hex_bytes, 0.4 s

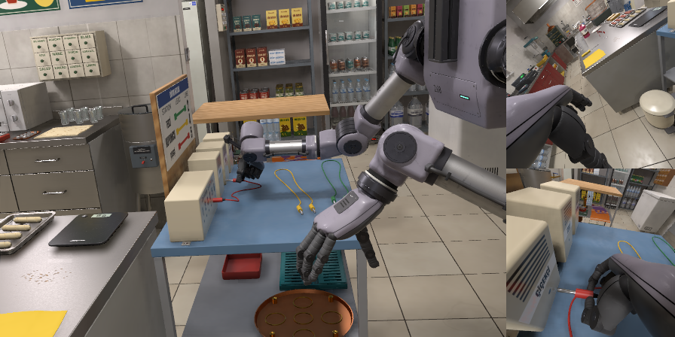R -92 556 1609, -41 91 -2, 35 18 92, 2, tips 16 34 108, 22 56 110, 5 46 62, -12 44 55, -28 40 50. L 108 410 724, 0 100 0, 100 0 9, 96, tips 15 12 123, 26 -105 124, 5 -106 125, -16 -106 122, -40 -102 103. Base. Camera 596, -3 30 95, 100 9 0

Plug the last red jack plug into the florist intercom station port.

8A17D384B80F7B27B5FFF800800800800800800800800800800800800800800800800800800800800800000800800800800800800800800800800800800800800800800800800
